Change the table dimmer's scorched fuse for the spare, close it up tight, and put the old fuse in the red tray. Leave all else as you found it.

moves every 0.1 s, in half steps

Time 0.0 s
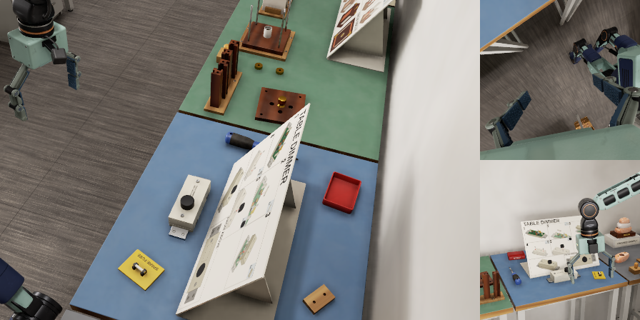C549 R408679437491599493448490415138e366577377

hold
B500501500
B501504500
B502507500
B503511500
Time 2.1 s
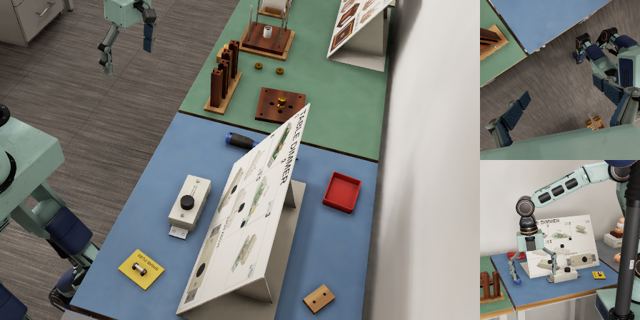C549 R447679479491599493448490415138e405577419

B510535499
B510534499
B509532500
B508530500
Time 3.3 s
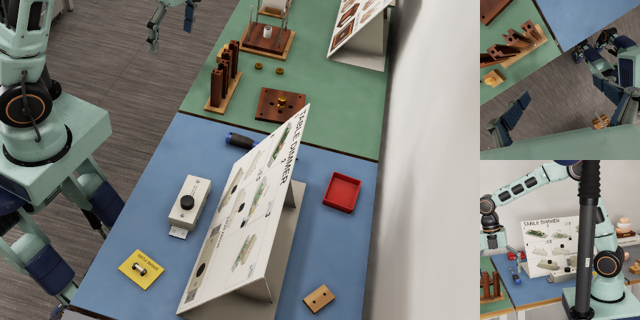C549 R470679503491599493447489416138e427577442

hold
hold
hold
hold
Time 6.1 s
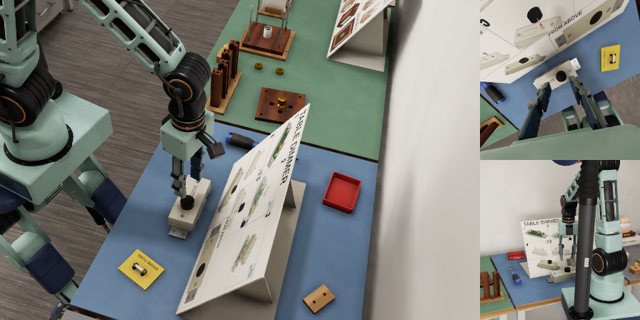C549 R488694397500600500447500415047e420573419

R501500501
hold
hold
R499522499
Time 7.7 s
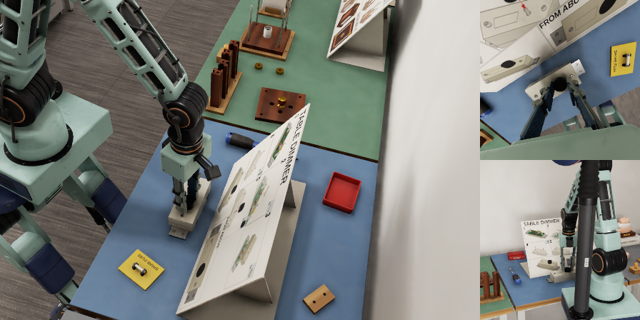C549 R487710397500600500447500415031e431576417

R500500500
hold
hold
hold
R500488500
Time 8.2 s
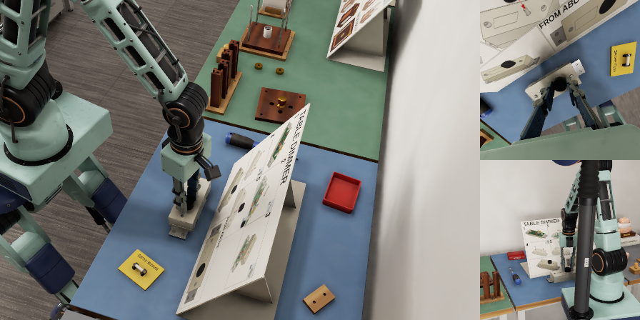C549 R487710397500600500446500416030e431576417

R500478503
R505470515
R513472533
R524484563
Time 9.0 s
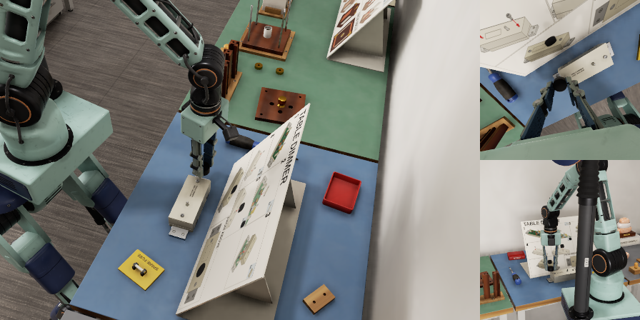C549 R496705421499600499446499416030e432576424

R531526588
R520548559
R508564524
R502556504
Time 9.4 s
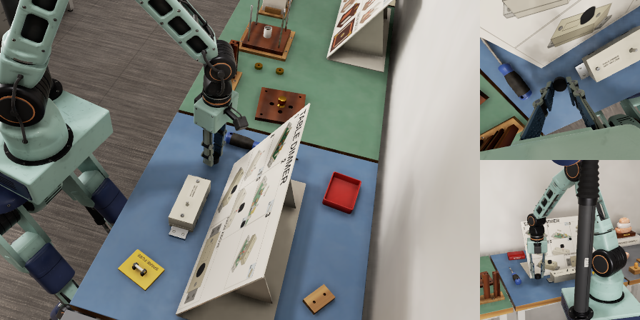C549 R501715435499600499446499416030e442581428

R500536500501500499516
R499516499e509506508
hold
R500500500
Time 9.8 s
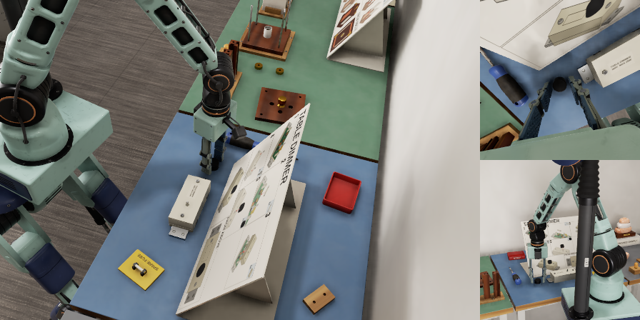C549 R501720435500600500446500416043e445582430

hold
hold
R500476500
R503450503499498499500
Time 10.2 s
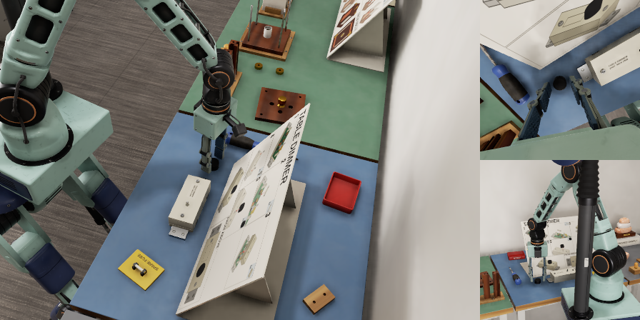C549 R501716435500600500446500416046e444582429

R510424512500494494500
R518406522497492492500
R524396527495490490500
R528396531495488490500
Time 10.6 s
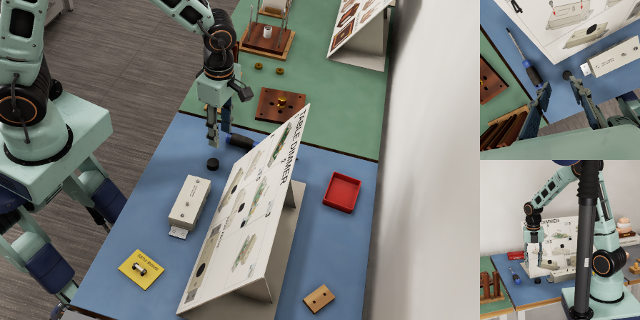C549 R505695440507600498452501412046e431576429

R533402535495488490500
R536410541495486487500
R539448549494484486500
R543492550492482485500
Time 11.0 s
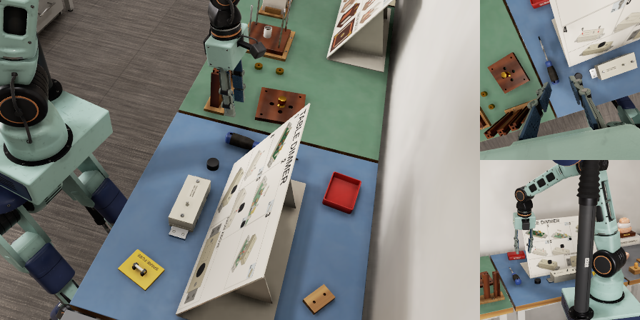C549 R513680449517598495463501407046e424574430

R534546540492486488500
R522582526495492490500
R511602515498494493500
R506604508498496496500
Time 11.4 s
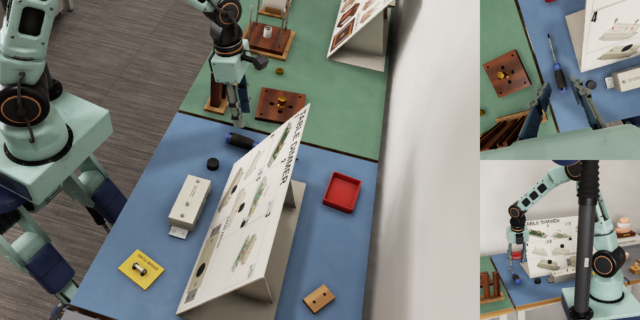C549 R518698454523597492469500405046e434577435

R503584506500498497500
R502558504500498497500
R500530500
hold
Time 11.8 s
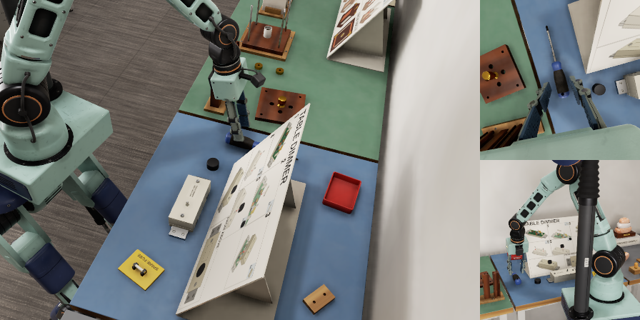C549 R518709455525597492470500405046e441581439

hold
hold
hold
R500514500
R500530500
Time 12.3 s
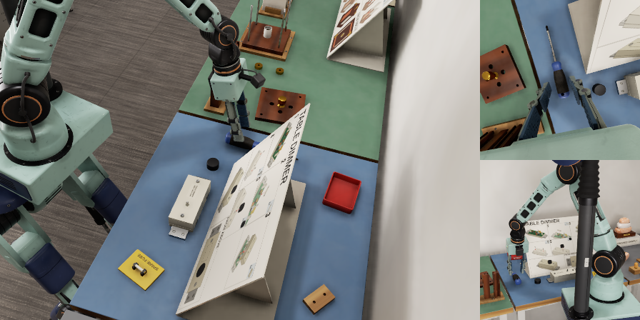C549 R518710455525597492470500405046e441581439

R500534500
R499530501
R497528500
R499524499
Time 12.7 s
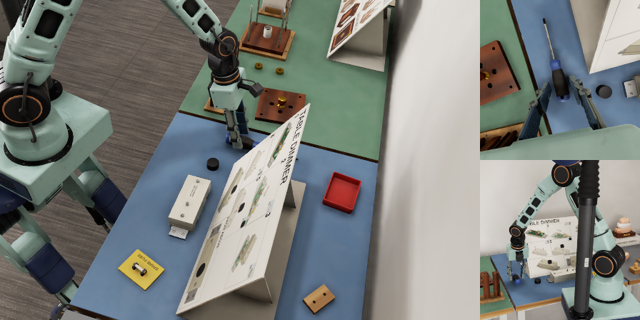C549 R518717455525597492470500405046e445584441

R499514499
R500504500
R500500500
R500500500500500500460
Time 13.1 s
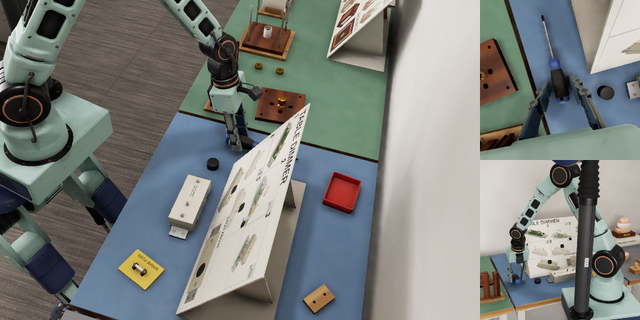C549 R518718455525597492470500405046e446585442

R500500500500500500460
R500500500500500500460
R500500500500500500460
hold
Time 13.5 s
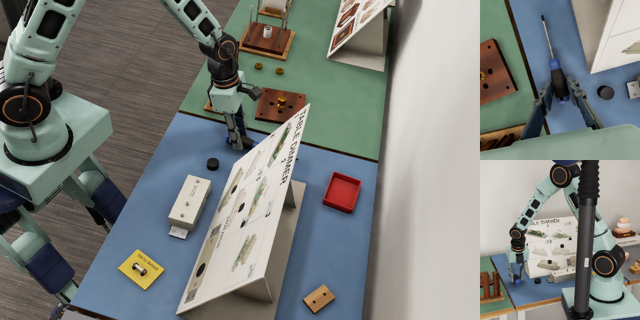C549 R518718455525597492470500405033e446585442

hold
hold
hold
R500496500
R500484500e501484501
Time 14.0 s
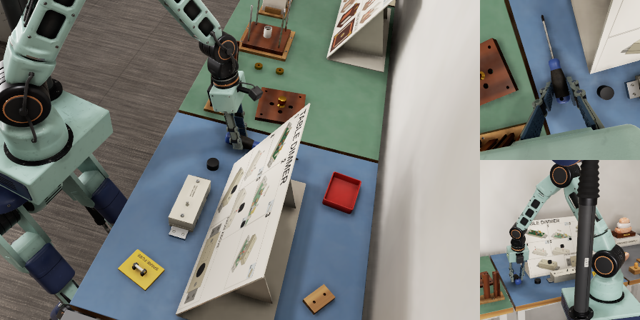C549 R518718455525597492470500405032e446585442

R500468500e501468501
R500454500e499458499
R500446500e493454496
R500450500e496456499
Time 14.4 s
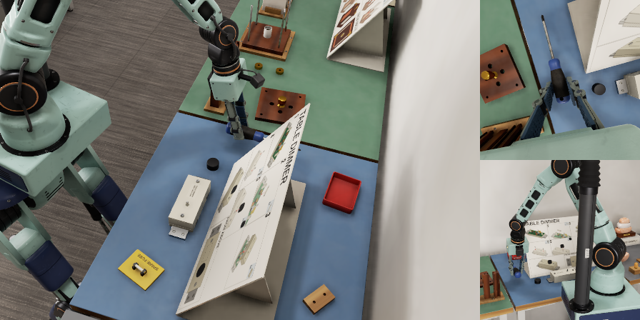C549 R518707455525597492470500405032e445576441

R500458500e500458500
R501462499e501460501
R500460500e501460501
R500460500e501460501
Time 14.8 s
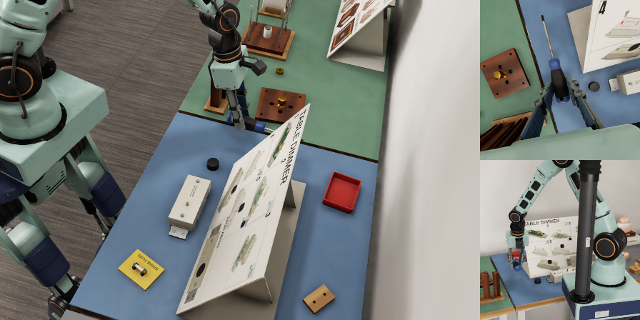C549 R518698455525597492470500405032e445567441

R500468500e504462504
R500482500e506476505
hold
hold
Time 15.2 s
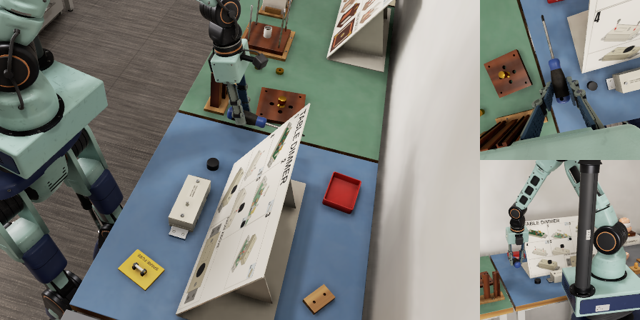C549 R518695455525597492470500405032e446562442

hold
hold
R500494500
R501474501503502500500
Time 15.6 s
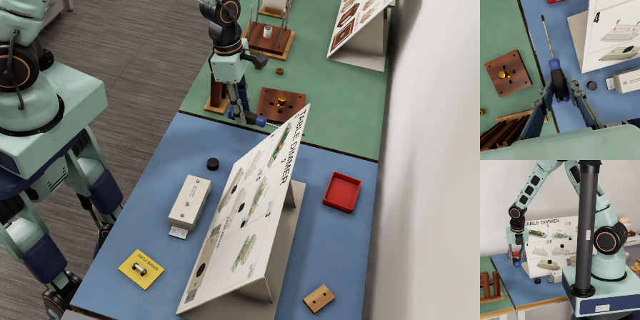C549 R518694455524597492470500405032e446561442

R503448503506504500500
R504416501507506501500
R506396503509506502500
R507386504510506501500
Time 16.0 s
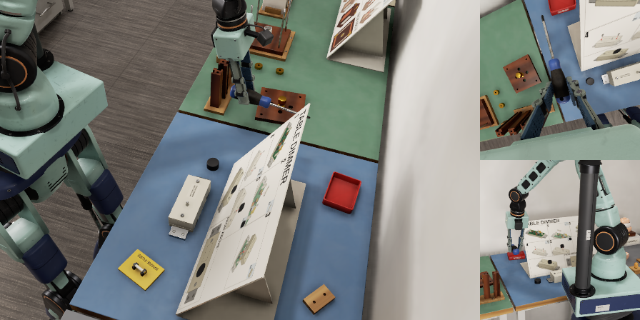C549 R519675455524597497466506406032e437556435

R506388500510508501500
R501388493514510502500
R496392483519512503500
R495394476519512503500
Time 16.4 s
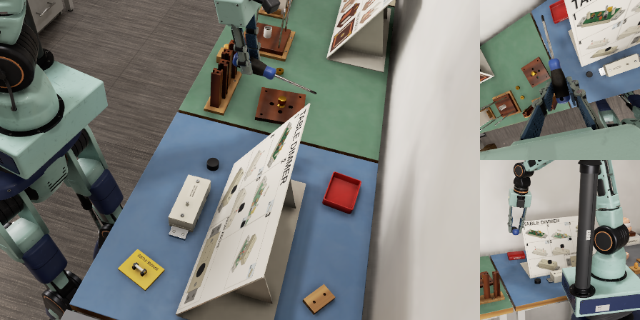C549 R518651453523597507458516411032e425551429

R492396471521514503500
R485404457526518505500
R477410439531524507500
R468426422536528511500
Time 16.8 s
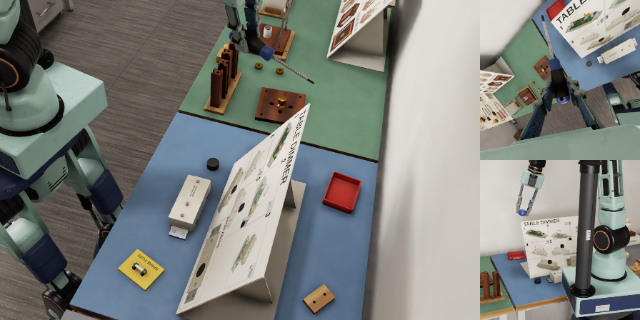C549 R514630442521595524445532423032e414548424

R461444410542530514500
R453470400545532516500
R446494396548534519500
R445516401549536523500
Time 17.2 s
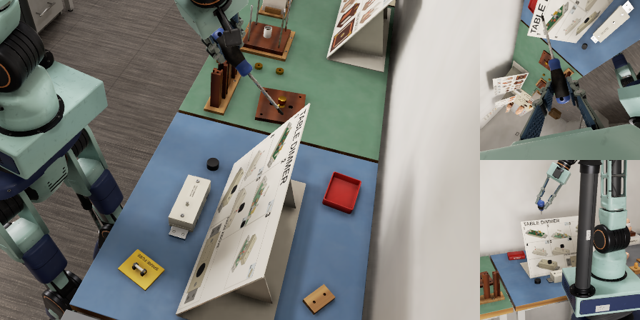C549 R503625421519584551425546453032e410548420

R445532406548536525500
R444550416548536528500
R444562427548534530500
R449572437548532530500
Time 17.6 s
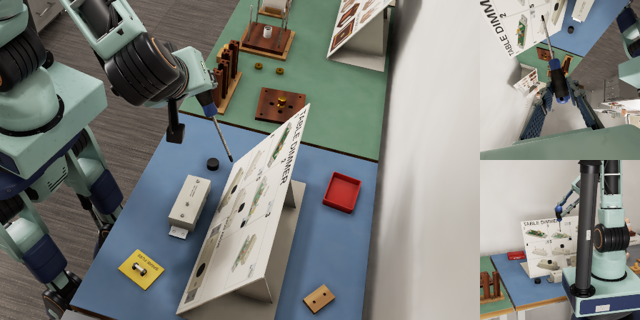C549 R491636404521564574408539492032e422551411

R454582444547530532500
R460590452544528532500e595558416
R470594456542524531500
R485594457535520527500
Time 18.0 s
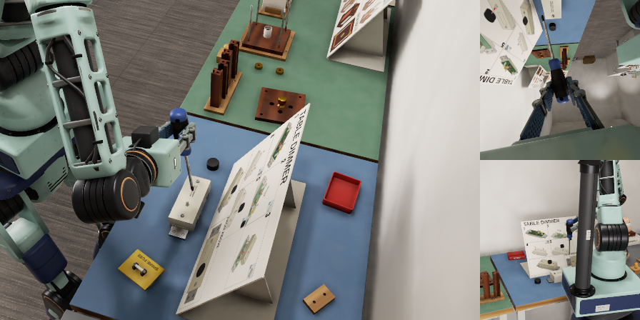C549 R484654394524544587403518518032e442563393

R495588455528516523500
R501572460519510518500
R504550469512506511500
R504524484504504504500
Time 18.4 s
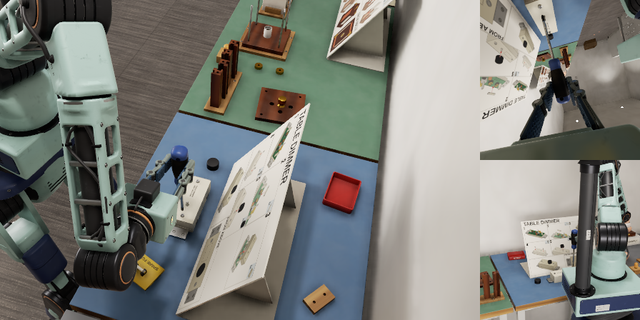C549 R484670385527531591404500528032e453580377

R501508496
hold
hold
hold
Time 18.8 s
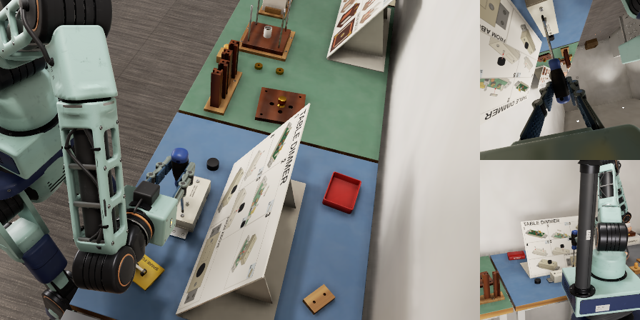C549 R484670385527532591404500529032e453581376

R500508503501500501500
R499518504
R499522504
R499518501
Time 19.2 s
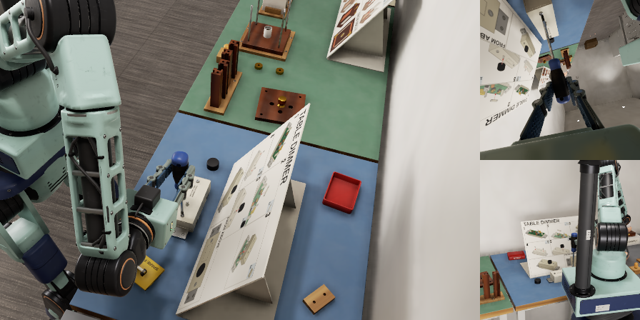C549 R484674386527531591404500529032e454583375

hold
R500506500
hold
hold
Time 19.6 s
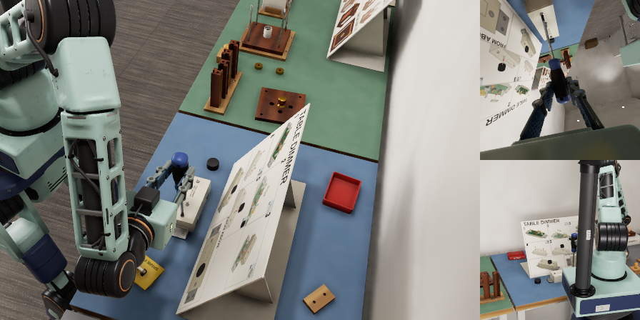C549 R484674386528531591404500529032e454583375

R501502501489500503500
R501500501480500507500
R500500500468500509500
R500500497459500512500
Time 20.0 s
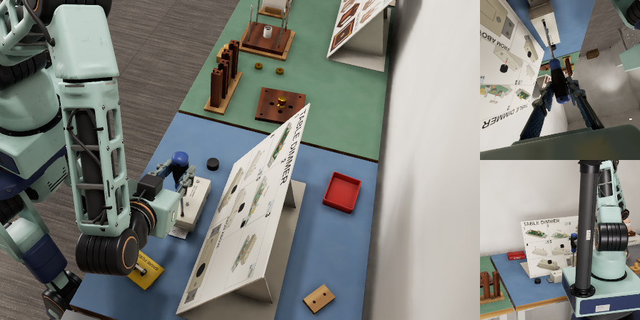C549 R484674386525547585404500529032e453577381

R500500497454500512500
R500498500457498512500
R500500500458498513500
R501500499458500513500
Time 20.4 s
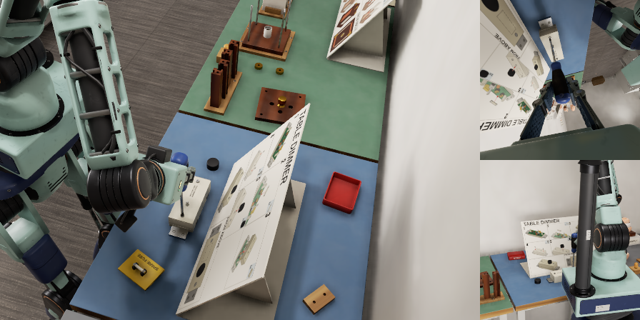C549 R484673387519573566404500528032e446563397

R500502497457500512500
R499504499457500512500
R499506501457500512500
R499506501457500515500
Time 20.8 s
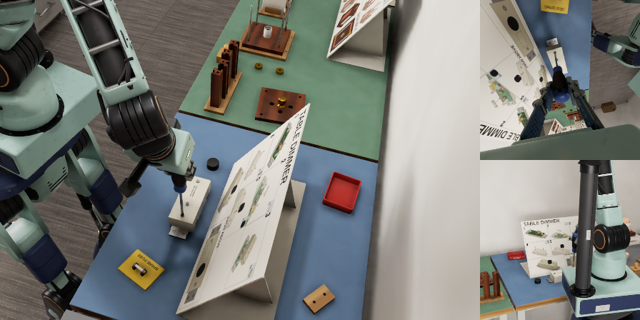C549 R484672387512591539404500529032e435555411

R500508503457500515500
R500508503458500513500
R500510503459500512500
R500510503464500510500
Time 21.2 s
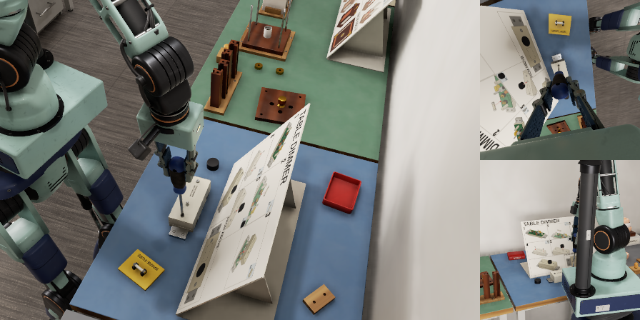C549 R484672387503599511404500529032e426551420

R500510503473500508500
R500508500482500505500
hold
R499508499
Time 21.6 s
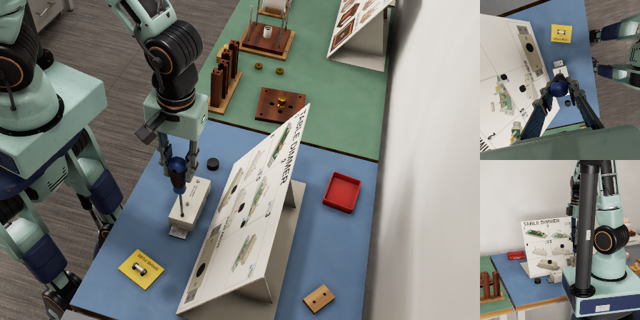C549 R484673388500600501404500529031e424550422

hold
hold
R501506501
R502504504499492501500
R502504504500456500500
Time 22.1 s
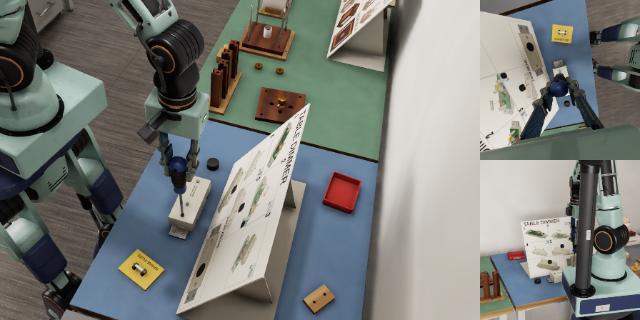C549 R485673388500600500403500522031e424550423

R500504503500418500500
R500504503501402499500
R501504501501398501500
R501504501501396501500
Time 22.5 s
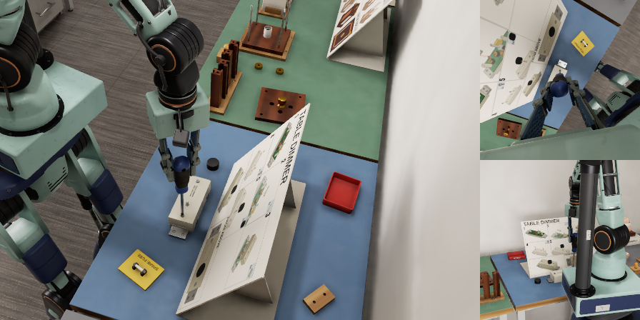C549 R485673388500600499413500451031e423550421

R500504503501396501500
R497504503501398501500
R497504503501396501500
R499504501502396504500
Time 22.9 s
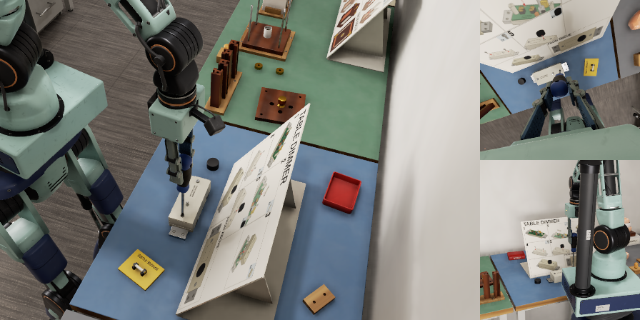C549 R485673389502600500472500404031e422550420

R497504503502396504500e510502501
R497504503500398503500
R494504503500396503500
R496504502500396503500
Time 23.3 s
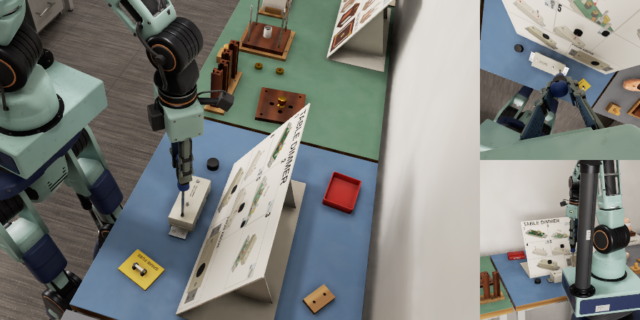C549 R485673389501600500547500412031e422550420

R496504502500396503500
R496504502500396503500
R494504500499396501500
R496504499499398501500
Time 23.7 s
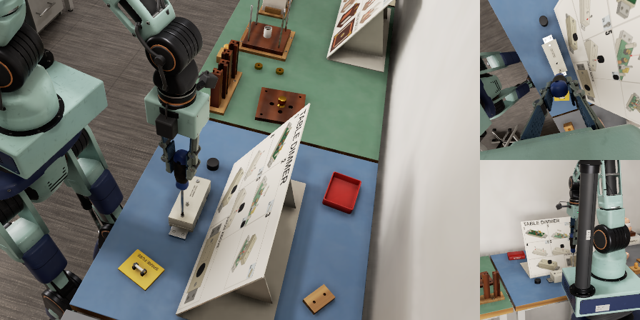C549 R485672390501600501596499471031e421550419

R496504499497396503500
R497504497497396503500
R496504499499398501500
R497504497499398501500
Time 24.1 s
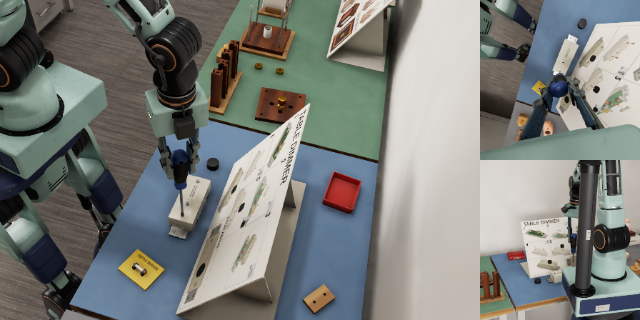C549 R484672390501600501589499546031e420550418

R497504497499404501500
R497504497499434501500
R497504497499466501500
R499504499499482501500
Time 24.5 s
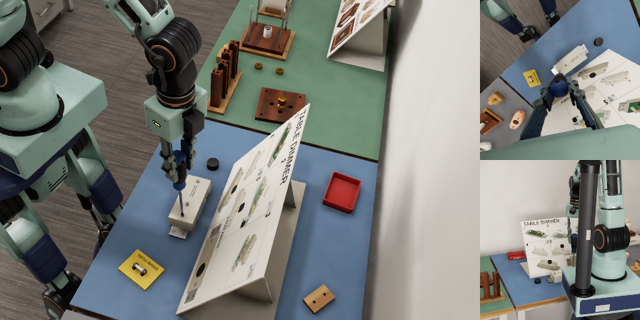C549 R484672389500600501562499578031e420550417

R499506499499486501500
R499506499499486501500
R499504499499486501500
R499504499499486501500
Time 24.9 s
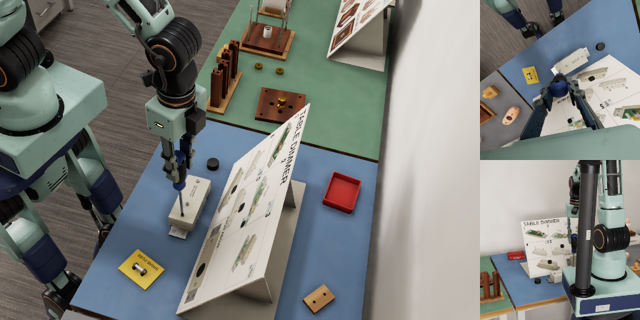C549 R484672389500600500553499585031e420550417

R499506499499486501500e498500487
R499506499499486501500e495502473
R497506497500486500500e493502469
R497506497501486501500e493502469
